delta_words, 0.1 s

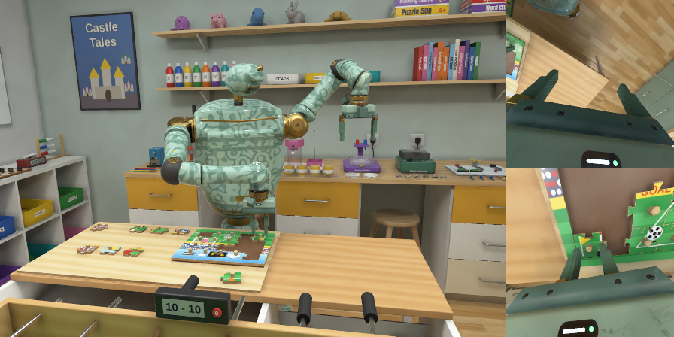R 13 508 1289, 1 100 0, -100 1 9, 34. L 386 196 1409, 0 100 0, 99 0 15, 110. Base. Camera 555, -1 21 98, 100 2 0

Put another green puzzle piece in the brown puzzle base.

R left 22 up 14 near 4 cw 3 L right 0 B500500500
